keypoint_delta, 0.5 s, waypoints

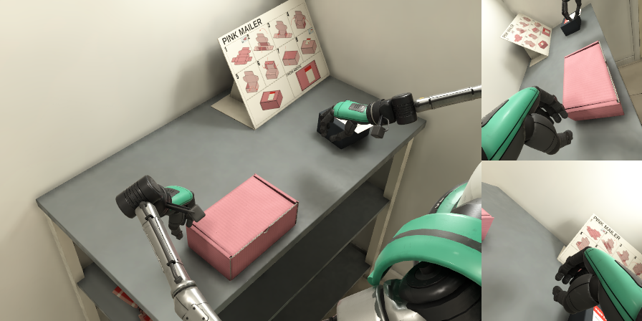R 245 863 1057, -33 93 17, -79 -37 49, 10, tips 16 37 122, 21 61 124, 4 63 125, -12 65 122, -27 68 109. L -122 830 702, 2 100 0, -35 1 -94, 21, tips 15 -29 124, 21 -65 125, 4 -65 125, -12 -65 122, -27 -68 110. Base. Camera 983, 0 67 74, 100 0 0

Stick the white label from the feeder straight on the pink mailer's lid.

R608553494455458585464420594t500493503i500504501m500502501r500500500l500500500 L500500500498500496501500504t500500500i500500500m500500500r500499500l500500500 B500500500
